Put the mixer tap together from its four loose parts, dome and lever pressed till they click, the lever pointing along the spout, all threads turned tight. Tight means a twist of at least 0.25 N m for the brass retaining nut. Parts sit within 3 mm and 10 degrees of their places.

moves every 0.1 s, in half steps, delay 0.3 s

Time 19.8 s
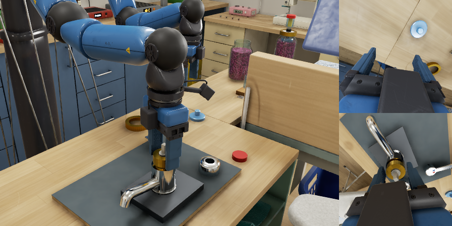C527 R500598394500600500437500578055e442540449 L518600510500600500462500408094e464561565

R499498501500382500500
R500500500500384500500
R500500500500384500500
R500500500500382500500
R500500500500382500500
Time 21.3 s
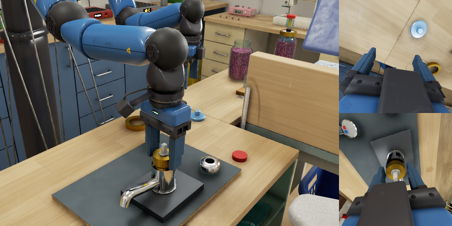C527 R500598394500600500578501438055e442540449 L518600510500600500462500408094e464561565

R500498500500476500460
R500500500
hold
R499500501500500500460
R500500500500508500490
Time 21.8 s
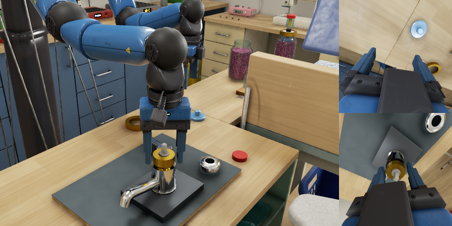C527 R500598394500600500600500508055e442540449 L518600510500600500462500408094e464561565

R500500500500550500490
R500500500500596500490
R500500500500614500500
R500500500500616500500
R500500500500618500500
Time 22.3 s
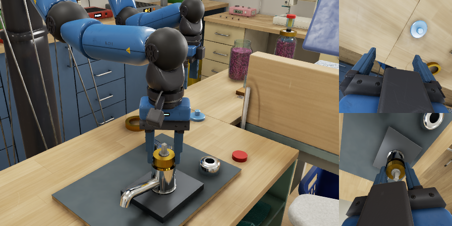C527 R500598394500600500600500492044e442540449 L518600510500600500462500408094e464561565

R500500500500618500500
R500500500500618500500
R500500500500618500500
R500500500500616500500
R500500500500616500500
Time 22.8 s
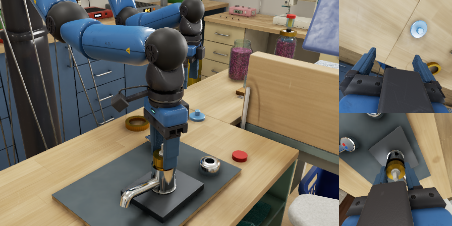C527 R500598394500600500537500407044e442540449 L518600510500600500462500408094e464561565

R500500500500618500500
R500500500500618500500
R500500500500618500500
R500500500500618500500
R500500500500618500500
